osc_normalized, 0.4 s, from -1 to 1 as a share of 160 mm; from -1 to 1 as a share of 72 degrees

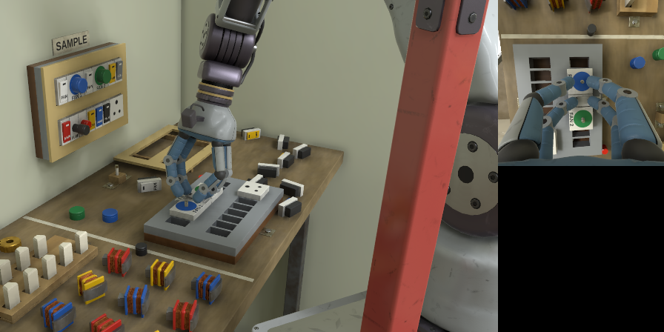R 750 134 844, -14 28 -95, 76 65 8, 17, tips 18 -17 147, 18 16 147, -18 18 148, -18 -13 146. Base. Camera -35 469 1265, 80 -45 -40, -47 -88 5

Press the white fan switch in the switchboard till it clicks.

[0.223, 0.028, 0.133, -0.050, -0.083, 0.193, 0.51, 0.000, -0.051, 0.000, 0.000, 0.050, 0.000, 0.000, 0.068, 0.005, 0.000, -0.037, -0.015, 0.000, 0.000, 0.000]
